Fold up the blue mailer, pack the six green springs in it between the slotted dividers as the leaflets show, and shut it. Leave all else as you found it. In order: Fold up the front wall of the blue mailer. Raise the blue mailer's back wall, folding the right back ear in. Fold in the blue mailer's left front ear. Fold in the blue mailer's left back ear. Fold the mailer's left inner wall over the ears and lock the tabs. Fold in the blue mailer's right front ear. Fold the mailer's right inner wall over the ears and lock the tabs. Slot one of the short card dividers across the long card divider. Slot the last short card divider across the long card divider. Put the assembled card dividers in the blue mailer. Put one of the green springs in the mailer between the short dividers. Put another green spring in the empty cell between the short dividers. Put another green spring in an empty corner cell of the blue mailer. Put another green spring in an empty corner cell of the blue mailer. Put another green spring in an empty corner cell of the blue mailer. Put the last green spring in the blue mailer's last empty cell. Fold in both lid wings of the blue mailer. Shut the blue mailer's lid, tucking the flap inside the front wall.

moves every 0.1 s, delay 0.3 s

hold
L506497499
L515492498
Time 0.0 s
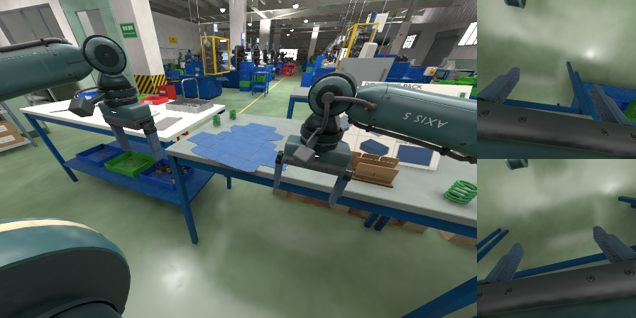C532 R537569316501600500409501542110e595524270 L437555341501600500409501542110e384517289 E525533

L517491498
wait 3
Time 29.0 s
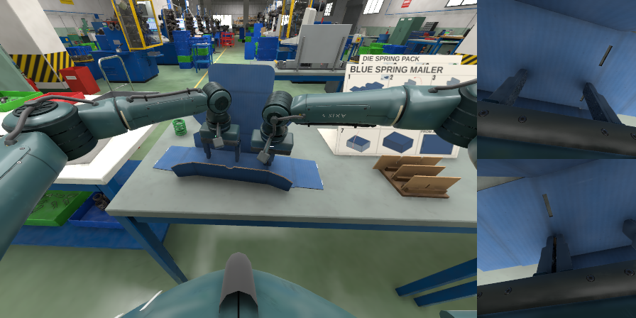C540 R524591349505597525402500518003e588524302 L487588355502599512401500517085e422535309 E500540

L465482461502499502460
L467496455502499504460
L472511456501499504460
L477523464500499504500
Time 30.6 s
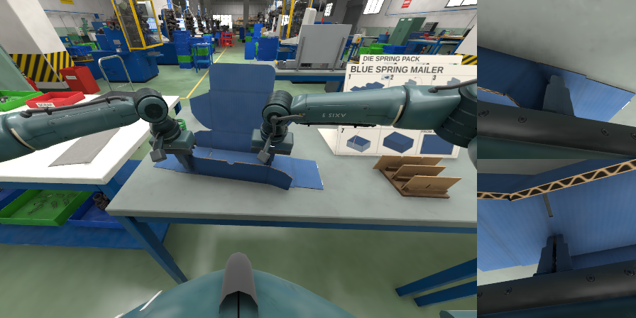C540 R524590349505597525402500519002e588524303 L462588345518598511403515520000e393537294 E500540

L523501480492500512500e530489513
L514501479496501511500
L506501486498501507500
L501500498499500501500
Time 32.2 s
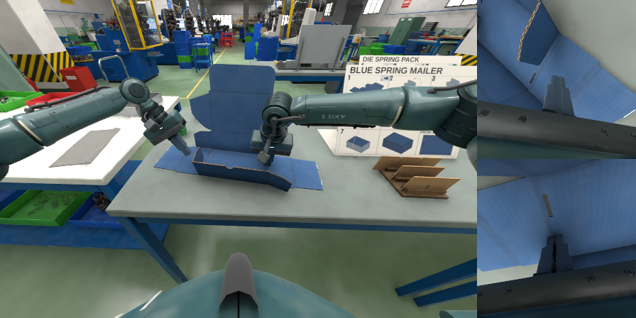C540 R524591349505597525402500518002e588525303 L459581355553585497416551481000e391542293 E500540

L498499540493488488500
L507502542497495495500
L518504532499498499500
L528505513
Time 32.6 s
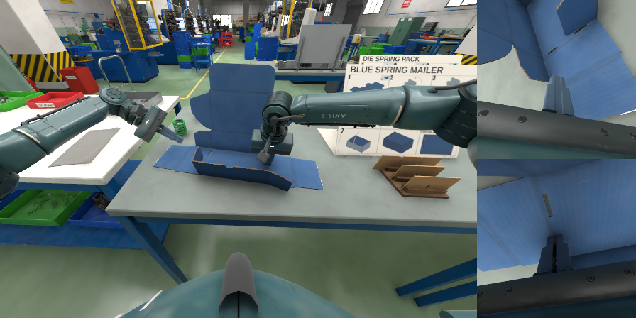C540 R524591349505597525402500518002e588524302 L451577368579561503450567445000e392548294 E500540

L527504494e493502496
L520504478e474502484
L515505469e468502479
L518507465
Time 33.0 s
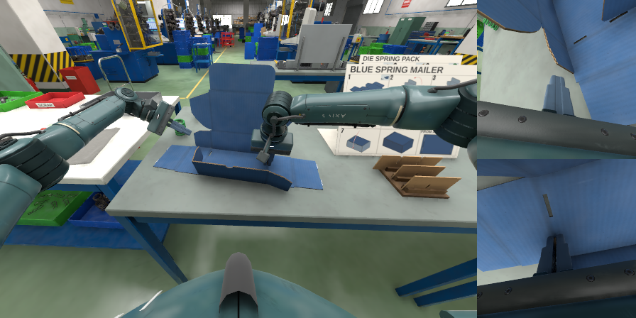C540 R524591349505597525402500518002e588524302 L458578380582557506457567440000e406549303 E500540

L524509469
L530509477
L536504485
L538499491500501500500
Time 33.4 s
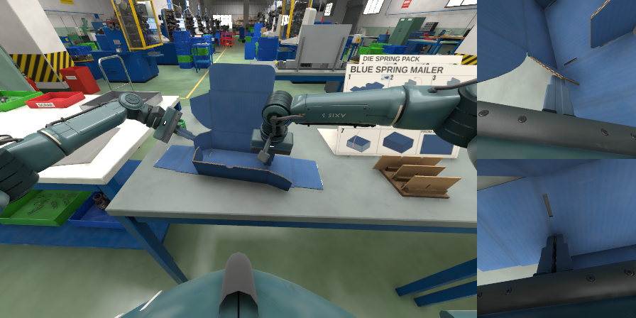C540 R524591349505597525402500518002e588524303 L466579368581558506457567440000e394550295 E500540

L534496500
L527497511
L518499513
hold
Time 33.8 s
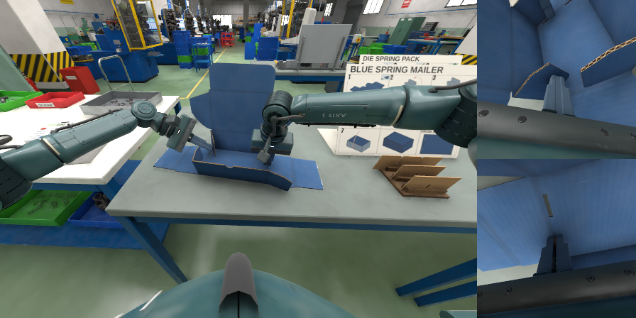C540 R524591349505597525402500518002e588524302 L479580360581558506456567440000e394551295 E500540

L492501499e493498495
L475501492e481497487
L459500494500501501500e477496483
L449497503501502502500
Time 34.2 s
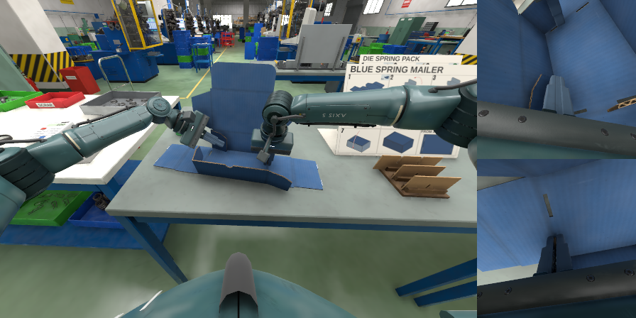C540 R524591349504597525402500519002e588524302 L487579363581558506456567441000e400551299 E500540

R501513501499500503500 L442489508502506504500
R501512501500500507500 L440480506504511507500
R501512501501499512500 L438475504506515509500
R501511501502499516500 L437478502507516510500e502479504
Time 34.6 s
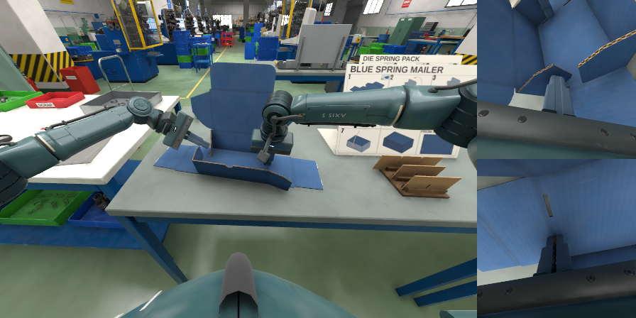C540 R524591349504597525402500519002e588524302 L472578362581559506455568442000e392550293 E500540

R500511502502499517500 L438485499506517509500e504481504
R500511502503500516500 L441492497505517507500e508485507
R500512502504500512500 L463503496504513504500
L494513496502508500500
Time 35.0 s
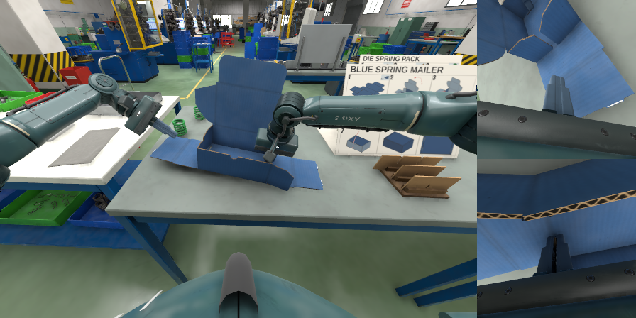C540 R524591349491596526403486518003e595527299 L446569363574568497438566458000e391543292 E500540

R499513502504500504500 L516518496500503498500
L523514497499501497500
L518508498
L510504499
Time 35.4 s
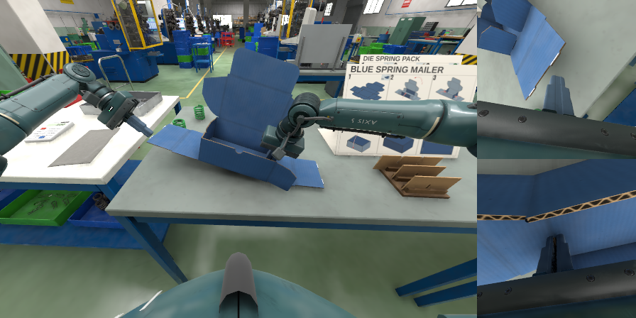C540 R524590349478594526406473519004e601530296 L431569361569572488428565475000e392541294 E500540

L502501500500500499500
hold
L500501502500500500540
R500514501503499500500 L500501502499500500540
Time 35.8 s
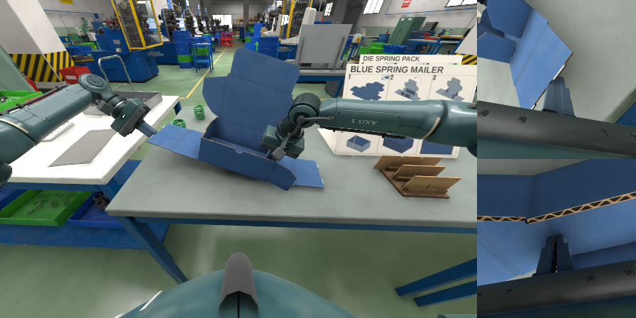C540 R524590349478594526406472519004e601530296 L438573360571570487430567475000e391544293 E500540

R500514501502499496500 L498501502499500499540
R500515501501499492500 L501497500500500498540
R500515501500499490500 L508491498500501497540
R500514501499499491500 L517485496501502497533
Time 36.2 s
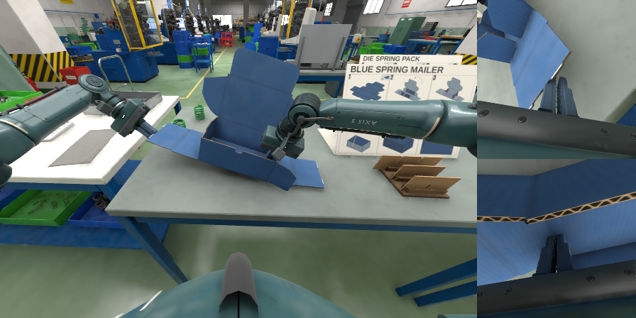C540 R524590349479594526405473519004e601530296 L437573360571569487430567475009e391544293 E500540

R500514501498500493500 L526480494501502498500
L532479494502502499500e499492499
R501513501498499499500 L535482494503502500500e502491502
L536487494503503501500e504493503
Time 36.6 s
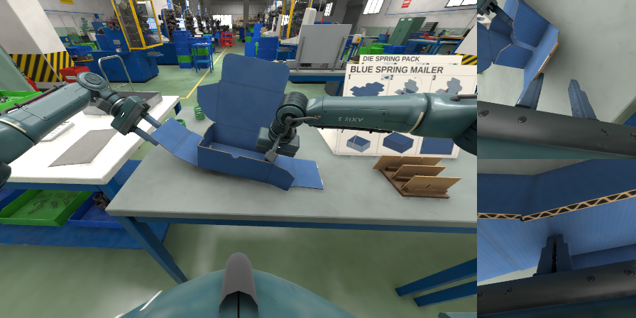C540 R524590349492596527403487518003e595527300 L441569359573567487432570476045e391544293 E500540

L536492495503503502500
R500512501497500501500 L534497496504503502500
L532501497504504502500
L529505498504504503500
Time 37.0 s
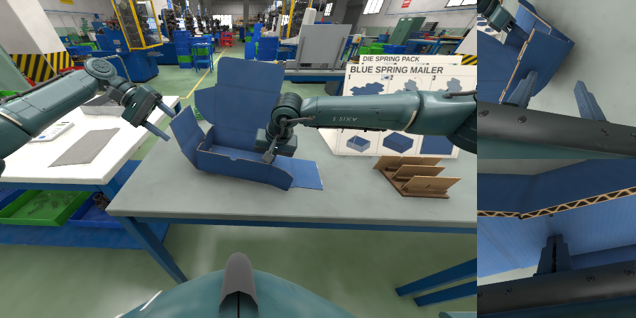C540 R524591349496596528402491518002e593526301 L455561355573567487432571481060e392541293 E500540

L528507498504504504500
L526508498504504506500
L523508499505505509500
L518508500506506512500e515486509
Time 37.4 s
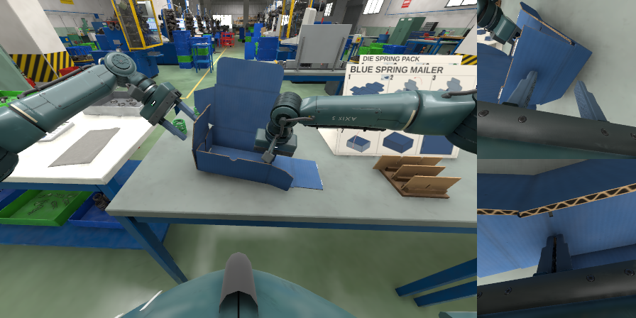C540 R524591349497596527402491519002e593526301 L468560353570571487428569489060e395540296 E500540

L512508501507506516500
L506509502506505518500
L504509503506505519500
L501510503505505518500
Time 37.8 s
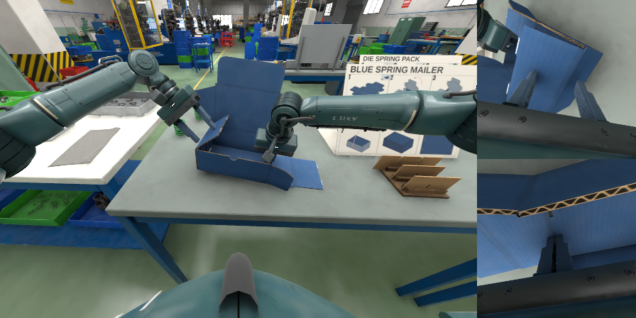C540 R524591349496596527402491519002e593526301 L478563352559580489420560499059e401537300 E500540

L499509503505504518500
L498509503504504519500
L498507503504505519500
L499506503503504514500
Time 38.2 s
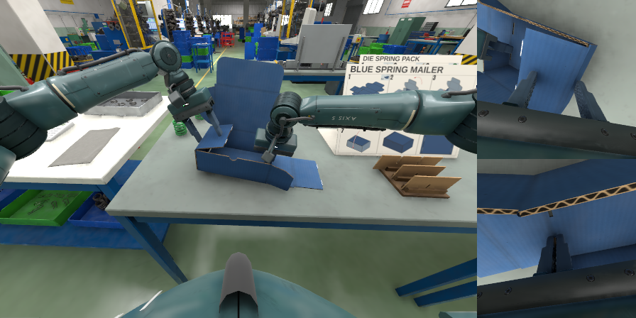C540 R524590349497596527402491519002e593526301 L480566352536593493408537510060e408530304 E500540

L499503502501501507500
L499502502
hold
hold
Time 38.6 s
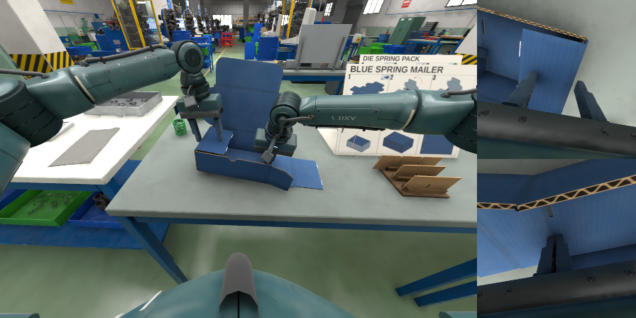C540 R524590349497596527402492519003e592526301 L479569353512599498402512518060e416526306 E500540

L496509504506501504470
R500512501498499501500 L493517506511501508500
R500513501498499499500 L493524508514500509500e493498497
R501513501498500499500 L493527510515499507500
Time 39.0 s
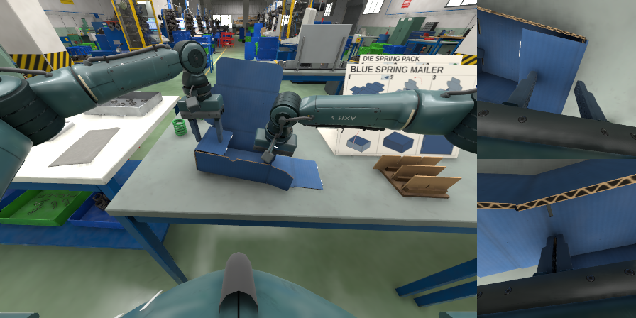C540 R524590349497596527402492519003e593526301 L479569353510599498402511518060e417525306 E500540

R501513501498500499500 L495528511516499502500
R501513501497500498500 L498528511515500496500
R501513501497500498500 L500525510513501494500
R501513501498500499500 L501522509511501495500
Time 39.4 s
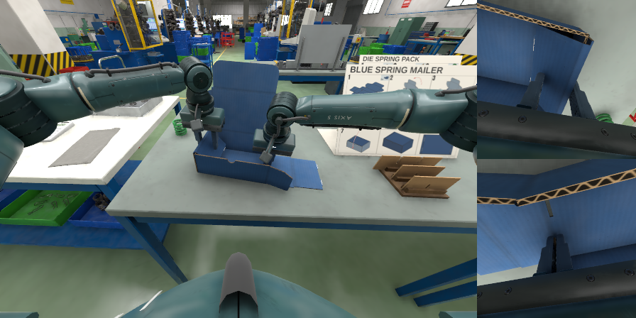C540 R524591349500597526402495518003e591526302 L476577356500599517402497518034e414526305 E500540

L501513506507500497500
L500508503
hold
hold
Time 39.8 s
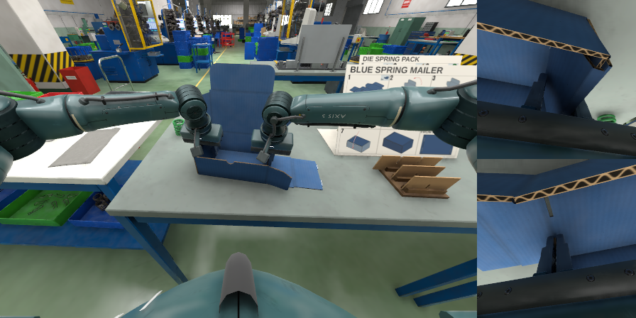C540 R524591349505597525402500519003e588525303 L476586359506593536402499518031e407531303 E500540

L497503503500500501490
L494503504501500500490
L493503504501499501490
L492503504501499501490
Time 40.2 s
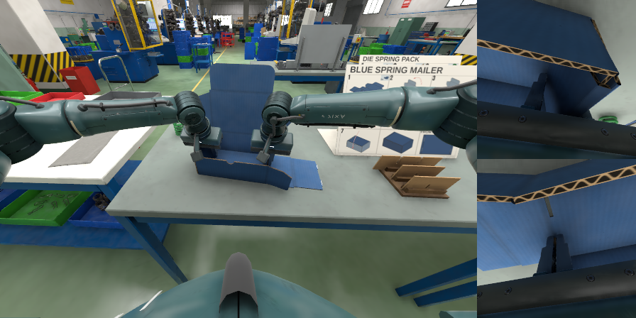C540 R524591349505597525402500519002e588525303 L476588360508592539402501518031e406532303 E500540

L494504503500499502490
L495504503500499502490
L496504503499499502491
L497504503499499502492
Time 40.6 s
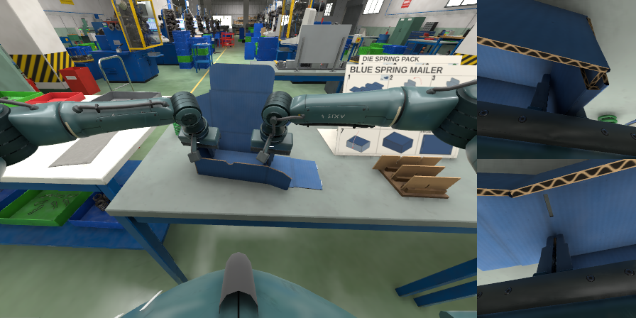C540 R524591349505597525402500519002e588525303 L475587360510591540402502519019e405532302 E500540

L498504502500499502493
L499504502500499502495
L500504502499499501495
L500504502499499501495
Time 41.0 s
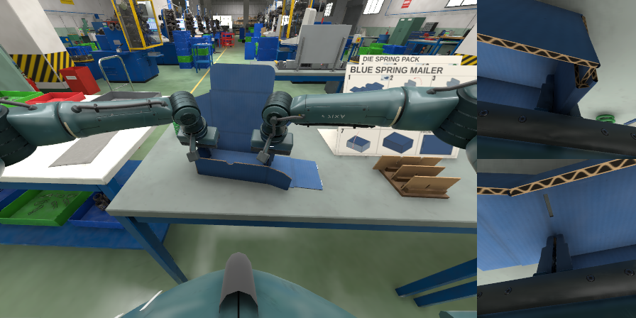C540 R524591349505597525402500519002e588525303 L474587360509591540402501519009e404532302 E500540

hold
L500505502499499501508
L500511502
L500516502
L499516501500499501508
hold
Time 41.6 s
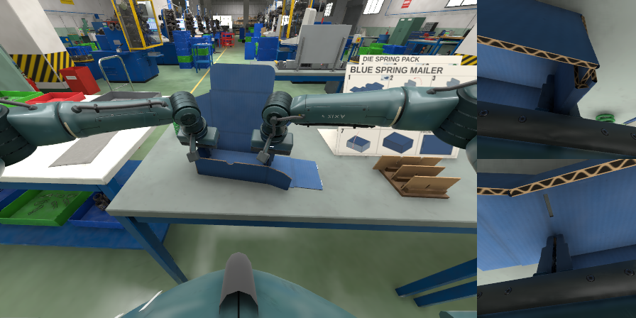C540 R524591349505597525402500519002e588525303 L474587360508591540402501519009e404532302 E500540

hold
hold
hold
L500515502
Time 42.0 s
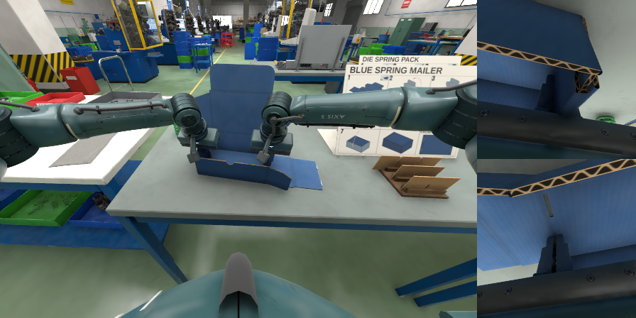C540 R524591349505597525402500519002e588525303 L474588360508591540402501518010e404533302 E500540

L500517502
hold
L499517502500500501509
hold
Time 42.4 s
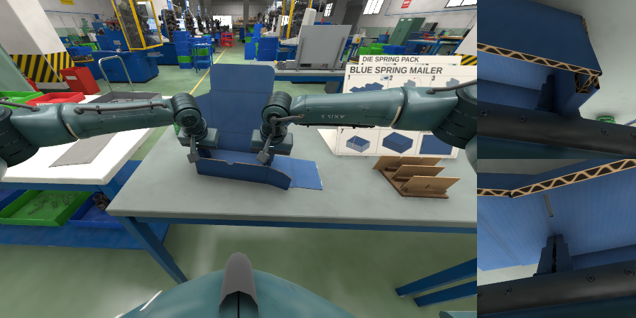C540 R524591350505597525402500519002e588525303 L474588360508591540402501518010e404533302 E500540

hold
hold
hold
hold
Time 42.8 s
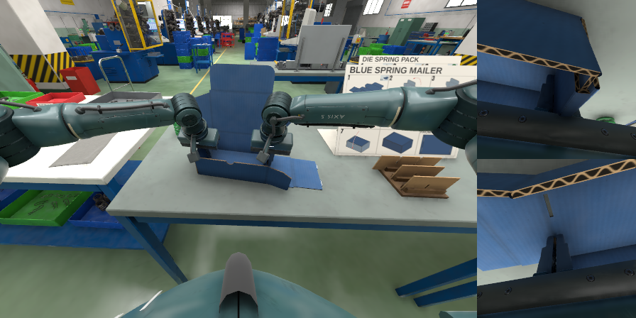C540 R524591350505597525402500519002e588525303 L474589360508592538402501518010e405533303 E500540

R501504504500499500523 L500514503502499500490
R499497507502499500500 L501512503e502500501
R489495506505500500500e491493502 L501511502
R477495503507500499500
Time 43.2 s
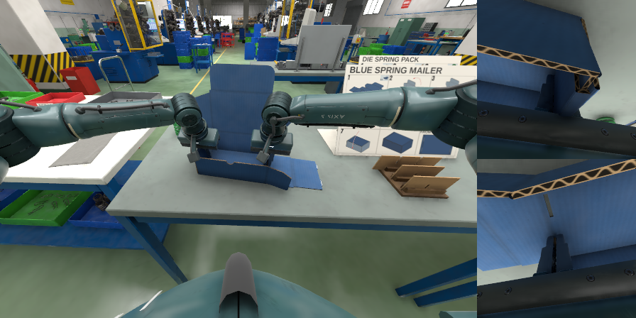C540 R524591350505597525402500519002e588525303 L474589360508592538402501519010e405533303 E500540

R472498508506500499500
R473500517504500499500
R480501523502500500500
R487501524
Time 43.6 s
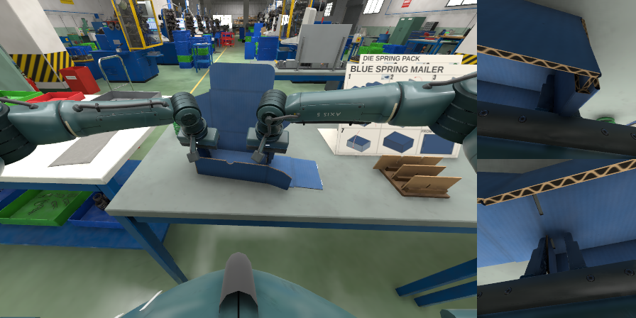C540 R520589351506595531402500518026e584523304 L474588360508592538402501518009e405532302 E500540

R494502516
R499501505
R504498492
R510492482
